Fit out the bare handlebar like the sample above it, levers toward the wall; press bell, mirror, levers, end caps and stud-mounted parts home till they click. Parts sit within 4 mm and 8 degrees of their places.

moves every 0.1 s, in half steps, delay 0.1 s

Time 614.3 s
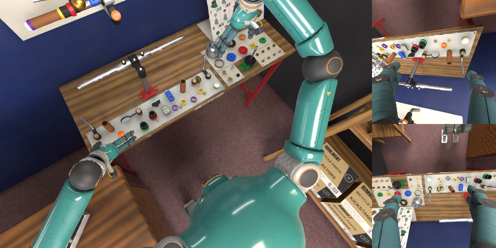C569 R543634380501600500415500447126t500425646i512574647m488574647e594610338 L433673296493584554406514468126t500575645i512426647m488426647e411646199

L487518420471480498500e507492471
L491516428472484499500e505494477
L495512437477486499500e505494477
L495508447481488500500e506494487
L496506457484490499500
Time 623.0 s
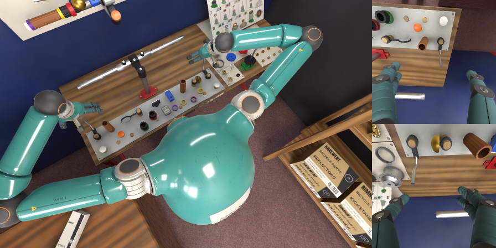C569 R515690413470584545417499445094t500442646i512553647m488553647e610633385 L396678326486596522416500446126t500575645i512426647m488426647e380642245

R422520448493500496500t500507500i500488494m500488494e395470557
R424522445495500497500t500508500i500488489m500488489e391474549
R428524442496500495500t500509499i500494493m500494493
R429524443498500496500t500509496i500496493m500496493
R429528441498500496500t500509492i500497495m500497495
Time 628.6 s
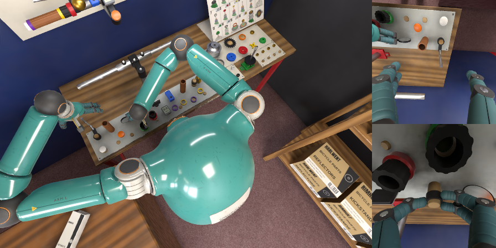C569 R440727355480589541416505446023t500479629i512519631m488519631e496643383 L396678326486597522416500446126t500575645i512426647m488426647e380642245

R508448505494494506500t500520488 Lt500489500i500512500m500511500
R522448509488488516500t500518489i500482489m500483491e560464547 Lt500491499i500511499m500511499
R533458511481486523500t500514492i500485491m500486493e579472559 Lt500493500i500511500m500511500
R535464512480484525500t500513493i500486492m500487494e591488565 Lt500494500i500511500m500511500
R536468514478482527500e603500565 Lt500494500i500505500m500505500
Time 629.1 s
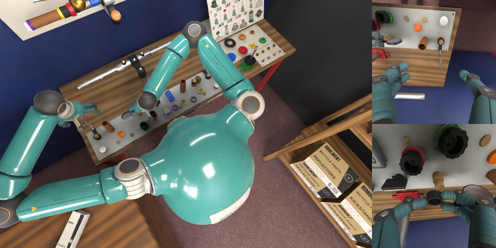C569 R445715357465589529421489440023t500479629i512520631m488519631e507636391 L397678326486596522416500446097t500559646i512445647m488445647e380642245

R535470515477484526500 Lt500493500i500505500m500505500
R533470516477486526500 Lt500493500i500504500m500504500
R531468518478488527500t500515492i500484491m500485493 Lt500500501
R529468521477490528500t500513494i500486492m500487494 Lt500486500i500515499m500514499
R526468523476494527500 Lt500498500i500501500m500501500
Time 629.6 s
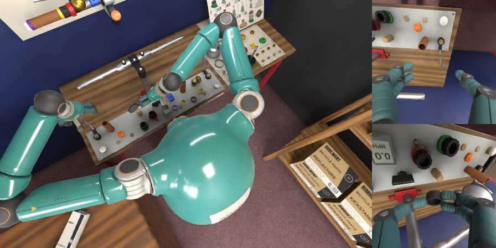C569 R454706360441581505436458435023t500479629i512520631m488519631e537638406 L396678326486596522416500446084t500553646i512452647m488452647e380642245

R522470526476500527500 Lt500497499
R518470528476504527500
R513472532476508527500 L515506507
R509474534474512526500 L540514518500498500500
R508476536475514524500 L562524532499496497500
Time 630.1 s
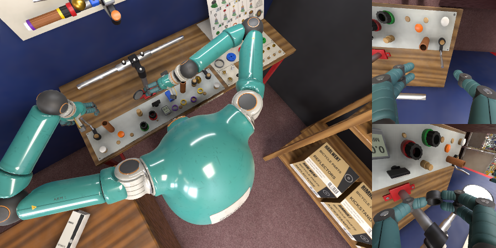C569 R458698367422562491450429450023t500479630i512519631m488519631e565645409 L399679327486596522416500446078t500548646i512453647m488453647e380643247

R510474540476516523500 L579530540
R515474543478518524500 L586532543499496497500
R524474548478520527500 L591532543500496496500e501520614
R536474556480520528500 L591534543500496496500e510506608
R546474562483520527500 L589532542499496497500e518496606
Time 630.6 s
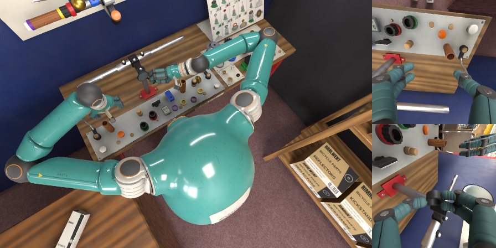C569 R463690380409540494462411475023t500479630i512519631m488519631e584654406 L421688338488597521418502443078t500548645i512453647m488453647e376652274

R551474558485518524500 L582528538e521490594
R552478549490516520500i500485491m500487493 L568524531499498497500
R549482543492514516500t500512494i500486492m500488494 L557520526
R547484537494510513500 L553518524502498497500
R549488535497506512500 L552516523e528492553
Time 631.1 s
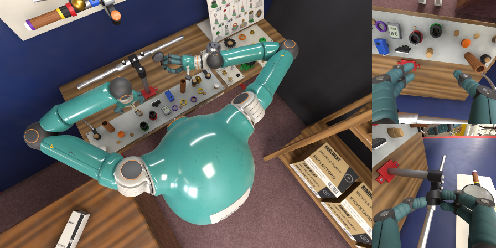C569 R476684394403522504477403490023t500479630i512519631m488519631e606659394 L441694347488597521419503441078t500548645i512453647m488453647e382652299

R549490531501504510500 L550514522e528480549
R550492529501502510500 L550514522e532490551
R551496542500498512500 L559518526
R556500569500496512500e534524465 L577520535501498498500
R559508590499492513500e521532478 L591524539
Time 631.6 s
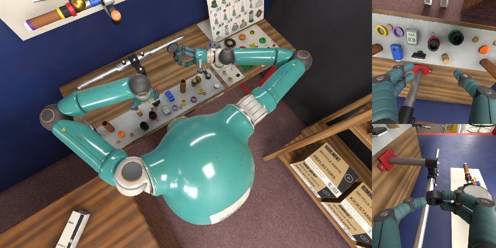C569 R490681404401513505487401491023t500479630i512519631m488519631e618661383 L456699354489597521420504441078t500548645i512453647m488453647e391651314

R557516597499490513500 L596524539502500501500
R549516598500488514500 L594522538
R542516598500488514500 L594520536502502501500
R538516597500490512500 L595518537503502502500
R531518593498490511500 L596518539503502502500
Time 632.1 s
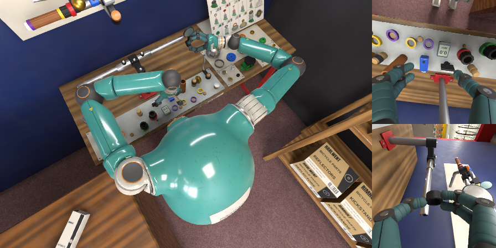C569 R504685430400500495500400490023t500479630i512519631m488519631e618671383 L482705364487597522419503441078t500548645i512453647m488453647e413654336

R511518580499492509500 L595520541505502503500
R485518561 L592520546504504505500
R476512537t500514493i500484490m500486492 L586520552506504506500
R486504515t500512494i500486491m500488493 L580520560507506507500
R498500503 L569522570511508509500
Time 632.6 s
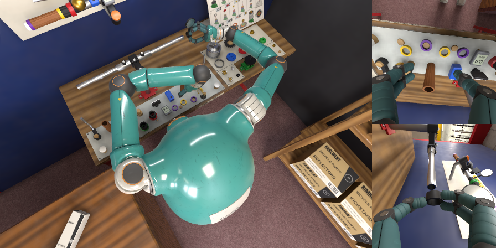C569 R503689447401495490506401491023t500479630i512519631m488519631e605681392 L507711377483595526418501443078t500548645i512453647m488453647e441655347

L559522582513508513500
Rt500513494 L544520580513508513500
L530516569512508510500e563498497
L517512548
L508504521503502502500
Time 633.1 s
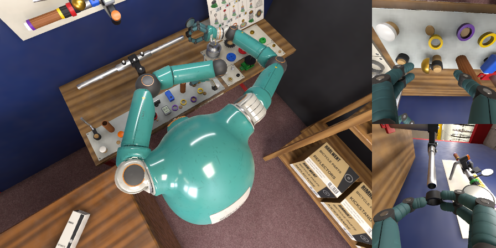C569 R504689447401495491506401491023t500479630i512519631m488518631e605681392 L520716397474590536415497448078t500548645i512453647m488453647e464655348

hold
hold
hold
hold
L492514505t500498500i500502500m500502500
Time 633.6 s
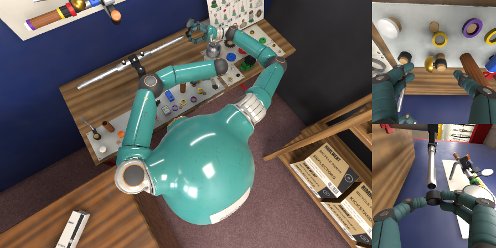C569 R504689447401495491506401491023t500479630i512519631m488518631e605681392 L520716398474589537414497449078t500548645i512453647m488453647e467655348

L486528510502498501500t500492500i500506500m500506500
L485534512t500497500i500503500m500503500
L488534511500498500500t500501500i500499500m500499500
L490528512i500498500m500498500
L492524509i500498500m500498500
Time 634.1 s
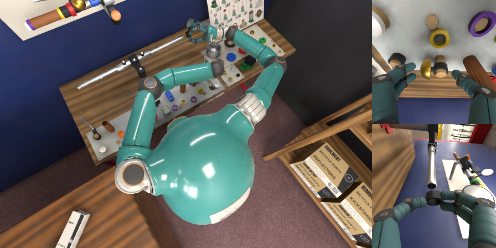C569 R504689447401495491506401491023t500479630i512519631m488518631e605681392 L517724401473589537415497447073t500545646i512455647m488455647e466659348

L497514505
hold
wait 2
Lt500493494i500508491m500508491
Lt500489489i500512486m500512486
Lt500487485i500513485m500513485
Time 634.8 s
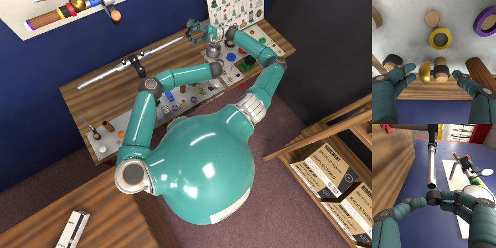C569 R504689447401495491506401491023t500479630i512519631m488518631e605681392 L517726402474589537415497447067t500543643i512459643m488459643e466661348

Lt500489489i500507493m500507493
Lt500489498i500503502m500503502
Lt500483500i500511502m500510502
Lt500473494i500520497m500519497
Lt500472492i500522495m500520495
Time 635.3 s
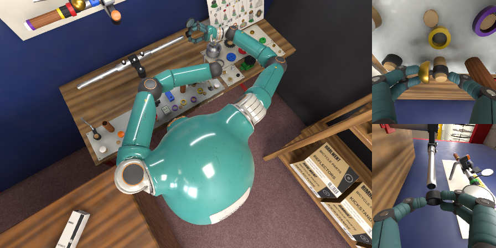C569 R503689447401495491506401491023t500479630i512519631m488518631e605681392 L516726402474589537415497447049t500534636i512467636m488469636e465661348

Lt500472487i500522489m500520489
Lt500473485
L502504501
hold
hold
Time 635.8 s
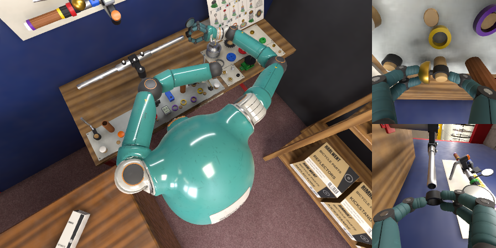C569 R503689447401495491506401491023t500479630i512519631m488518631e605681392 L516726402474589537415497447048t500533635i512468635m488470634e465661348

R500500500
Ri500485491m500488494
hold
Lt500474488
L504486498
L504462498
L503436483500500500500
L501422461501500498500e476450501
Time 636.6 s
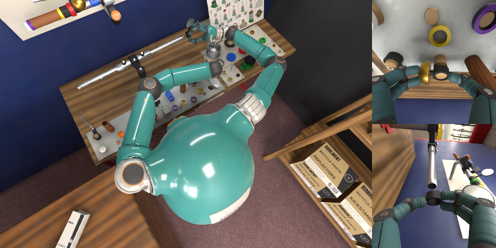C569 R503689447401495491506401491023t500479630i512519631m488518631e605681392 L516723402474589538415497447048t500533634i512468634m488470634e465660348

L485426445503502492500t500475490e442452501
L456440439507506485500e398466497
L430454442509510478500
L414468445513514473500
L406482450514514471500
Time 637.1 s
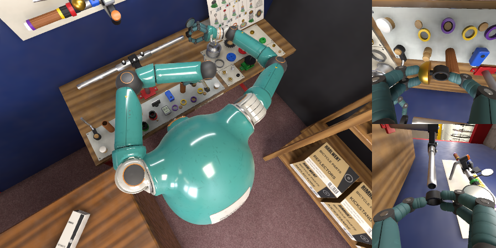C569 R504689447401495491506401491023t500479630i512519631m488518631e605681392 L509705389486589543413509452048t500533634i512468634m488470634e444650347

L404488453514514471500
L406490457514514471500
L409490461515514469500
L412490468513512468500e371536375
L416488473513508468500e390530364
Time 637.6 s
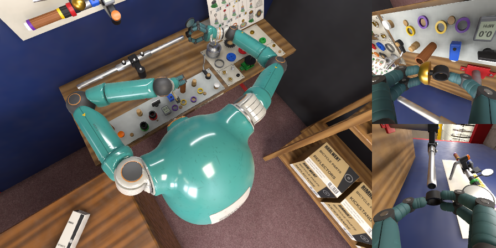C569 R504689447401495491505401491023t500479630i512519631m488518631e605681392 L484701377517582555415540467048t500533634i512468634m488470634e401658327

L422484477516502467500e412526362
L431482482514496466500t500475491m500520490e433524370
L439478492511492467500
L452476501511490467500
L459474505511486467500
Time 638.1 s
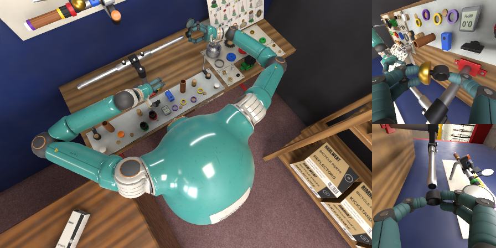C569 R503689447401495491505401491023t500479630i512519631m488518631e605681392 L465696372541564565432569475048t500534634i512468634m488470633e379665291

L459474505510484469500
L453474503512482470500
L446474499512480470500
L437472491513480473500
L427470485514480474500
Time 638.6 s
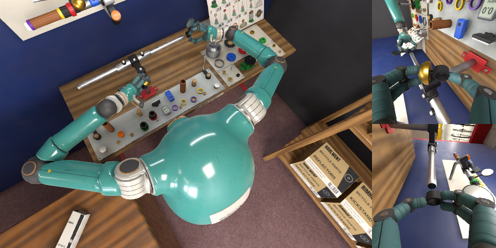C569 R503689447401495491506401491023t500479630i512519631m488518631e605681392 L452688373546543577460588475048t500534634i512468634m488470633e376668271

L416472475515478476500
L409474464516478479500
L418478458515484484500
L437486460514492490500
L451494465512498496500
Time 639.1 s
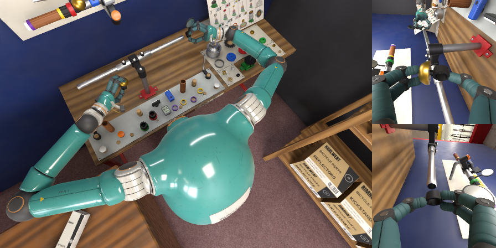C569 R503689447401495491506401491023t500479630i512519631m488518631e605681392 L430680365537523590483597482048t500534635i512468634m488470633e378661244

L452496467509498496500
L434500473510502495500i500521492m500520489e519462462
L410506478513506494500e514460485
L395512486515510495500
L389514492515510495500
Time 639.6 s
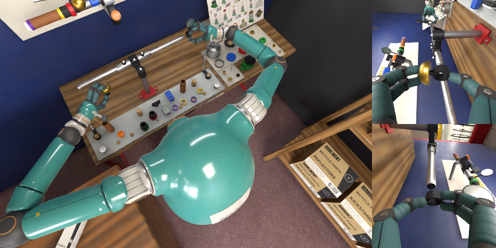C569 R504689447401495491506401491023t500479630i512519631m488518631e605681392 L412679357539511592488599493048t500534635i512468634m488470633e384649232

L392512495513512494500
L392514495511512493500
L399516502510510495500
Ri500485490 L407518512509508496500
L431516530507506497500
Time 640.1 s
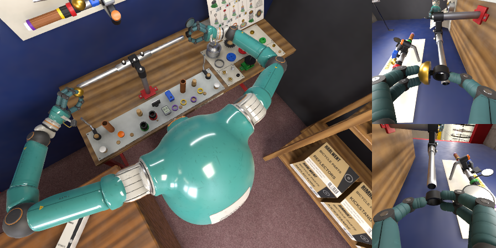C569 R503689447401495491505401491023t500479630i512519631m488518631e605681392 L383683355549498587493600506048t500534635i512468634m488470633e380661237

L459514543
L481508533
hold
hold
hold
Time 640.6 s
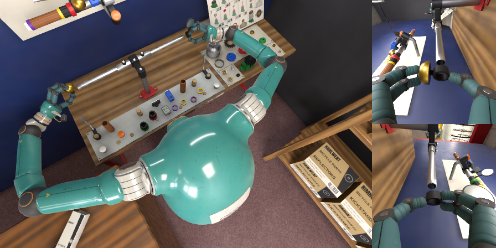C569 R503689447401495491505401491023t500479630i512519631m488518631e605681392 L373686363551495586494599509048t500534635i512468634m488470633e378672248

L500500500
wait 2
L500500500
hold
R495500497500502500500 L504500505503502499500
R481504488500508500500 L516502512510510499500t500475492m500521489
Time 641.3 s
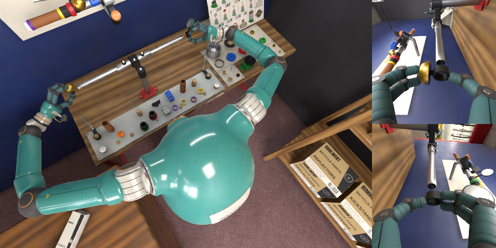C569 R503689447401495491506401491023t500479630i512519631m488518631e605681392 L373686363551495586494599509048t500534635i512468634m488470633e378672248

R472506480500512500500 L523502519513512499500
R470502481 L528502520508506498500
R471500482 L529498518
R466500479 L534500521
R468498480 L532500520
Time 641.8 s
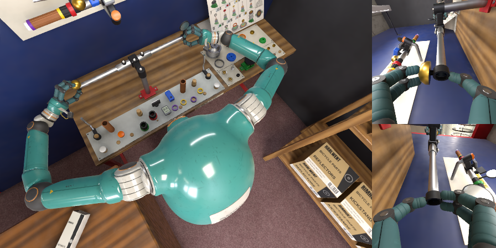C569 R496690442400495497505401491023t500479630i512519631m488518631e606683391 L380686368556489582496599516048t500534635i512468634m488470633e378677252

R481498488 L517500511
Rt500515493i500484489m500487493
R500500500t500517492i500483489m500486493
Rt500519490i500482487m500484491
Ri500482488
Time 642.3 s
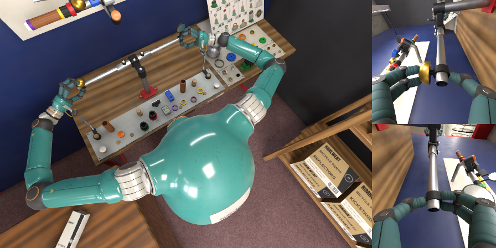C569 R493690440400495496505401491023t500478630i512519630m488518631e605683391 L383686370556489582496599516048t500534636i512468634m488470632e378678253

R498500499 L502500501
R480500487 L520500513
R456500472 L544500528
R439500461498500499500 L563502540
R429500455 L573502546
R424500452497500498500 L578500549497500498500
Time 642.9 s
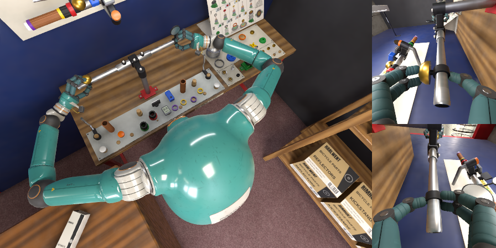C569 R484690435400495496505401491023t500478630i512518630m488518631e603685393 L391686375556489582496599516048t500534636i512468634m488470632e378679255

R424500452492500495500 L576500548492500495500
R424500452491500492500 L575500550488500493500
R426500453491500492500 L573500549488500493500
R437500460492500495500i500484491m500485492 L563500540493500493500
R451500469 L549502531499500494500
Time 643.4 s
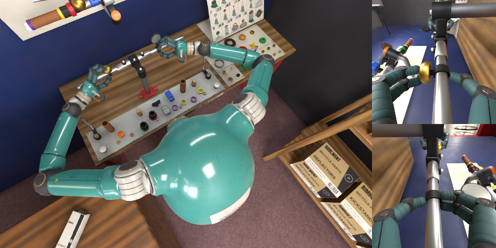C569 R464690421400500496500400498023t500478631i512518629m488518631e593685399 L412686389555492583501600509048t500534636i512468634m488470632e378682265

R461500475 L539502525504500493500
R465500478t500520487i500485494m500484491 L537502521505502492500
R463500476t500522485i500483494m500482490 L538502519504504493500t500474488i500520493m500517496
R498502503500500500500t500523486 L498502503500500500500t500475488i500519495m500517497
Ri500482495
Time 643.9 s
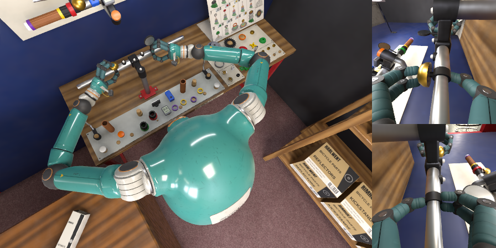C569 R458690418400501499499400499024t500478628i512519626m488518629e588684401 L418686393554488584506599511048t500533635i512468631m488469630e380688270

Ri500482493m500481490
hold
hold
L503502507
L519502512498502499500t500476489i500519495m500516496
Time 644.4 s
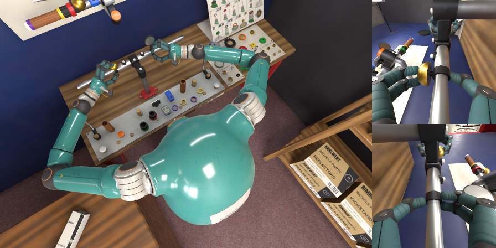C569 R458690418400501499499400499023t500478630i512519628m488518631e589685401 L418686393554488584505599511048t500533635i512467632m488470631e379688269

Rt500521487m500482490 L533504519498504496500t500477490
L536504518i500518496m500515497
Lt500478491
Li500518497
Lt500477490i500520496m500517496
Lt500475490i500521496m500519496
Lt500475489
L531502515
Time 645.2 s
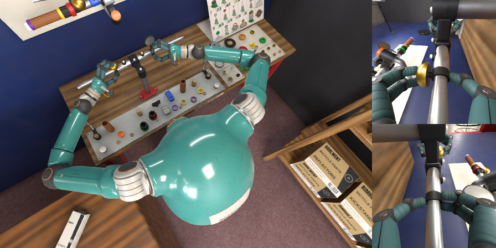C569 R458690418400501499499400499023t500478630i512519628m488518631e589685400 L418686394553488584506599511048t500532634i512466631m488469631e380688270

R500500507500498500500 L521500508497506501500
R505500510500496500500 L509500501495506504500
R507500511 L499500494493504507500
L492500490493500507500
Rt500520487i500484492m500484490 L493502493495500504500
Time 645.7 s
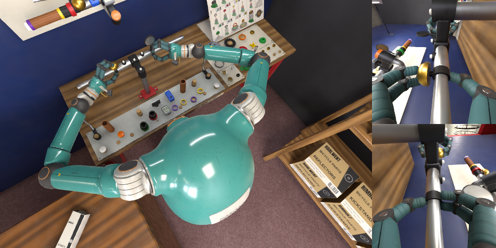C569 R458690418400501496499400500023t500478630i512518629m488517631e589684401 L418686393556492583502600508047t500533635i512467632m488470632e379685270

Rt500519488 L494502494
Rt500518489i500485493m500485491
Lt500474487i500521493m500518493
Rt500517489i500486493m500486491
hold
Rt500513493i500489496m500489494 Lt500480492i500516496m500514496
R502500508t500505498i500496499m500496498 L498502496t500493498i500506499m500505499
R497502505t500499500i500501500m500501500 L501502498t500501501i500500501m500500501
Rt500498500i500502500m500502500 L503502499498500499500t500502503i500498504m500498504
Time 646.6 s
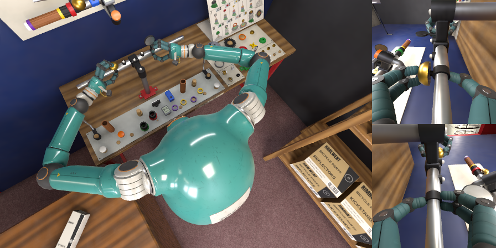C569 R458690418400501497499400499023t500478630i512518629m488518631e589684401 L418686392556493583502600508048t500534636i512467633m488470633e378683270

Rt500497500i500503500m500504500 Lt500503505i500497506m500497506
R500500504t500495500i500504500m500505500 Lt500503506i500497507m500497507
R504500505i500507501m500508500 Lt500511509i500491512m500489512
R514498504t500498500i500508502m500505500 Lt500509506i500491509m500488511
R524498503i500508502 Lt500507503i500494505m500491506
